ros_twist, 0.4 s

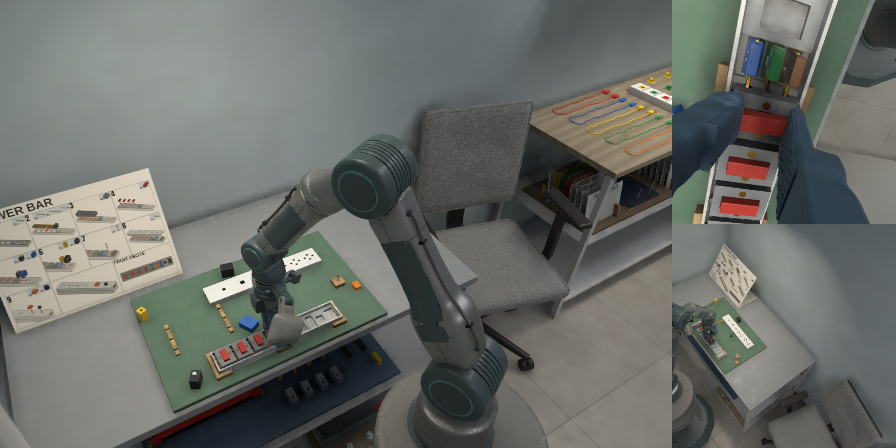R 435 162 855, -12 2 -99, -99 11 12, 30. Base. Camera -285 532 1862, 62 -46 -64, -59 -81 1

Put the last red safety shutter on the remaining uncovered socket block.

twist: {linear: {x: -0.002, y: 0.001, z: 0.000}, angular: {x: 0.00, y: 0.00, z: 0.00}}
gripper: {position: 0.045}
cmd_vel: {linear: {x: 0.000, y: 0.000}, angular: {z: 0.000}}
